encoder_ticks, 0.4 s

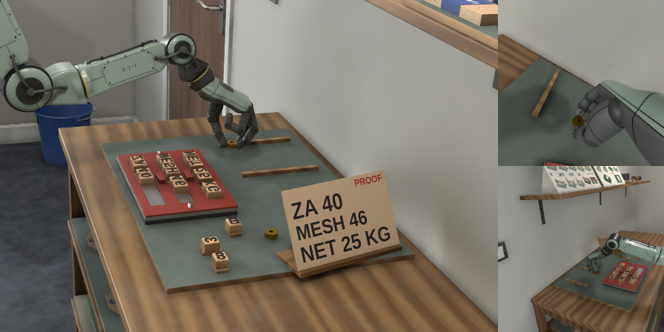R joints 4 14 90 -14 -68 22, 682 -68 68, 3 -1 -100, 91 -42 3, 19, tips 20 38 148, 30 77 149, 8 75 149, -14 50 68. Torso joints 777. Base. Camera -223 -1646 819, 47 78 -41, 87 -50 5
2090,2210,3072,1886,1273,2303,19,20,38,148,30,77,149,8,75,149,-14,50,68,777,0,0,2048

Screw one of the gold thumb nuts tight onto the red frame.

2159,2084,3257,2142,1234,1904,4,21,54,143,29,68,147,8,68,146,-14,52,67,777,0,0,2048
